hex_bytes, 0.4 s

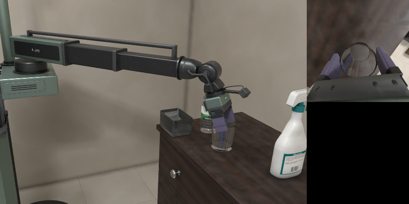R 253 394 923, 34 92 -19, -49 0 -87, 79. Base. Camera 504, 1 33 94, 100 -3 0

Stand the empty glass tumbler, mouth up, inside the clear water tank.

8C67FF6187FF8437FC430800800800
